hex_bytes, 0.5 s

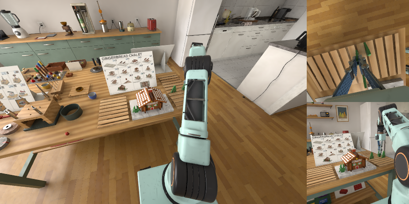R 274 512 704, 0 100 0, 29 0 -96, 7. Base. Camera 1387, 0 72 70, 100 0 0

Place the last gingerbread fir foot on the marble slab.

5899A55717F07F881BFF8800800800
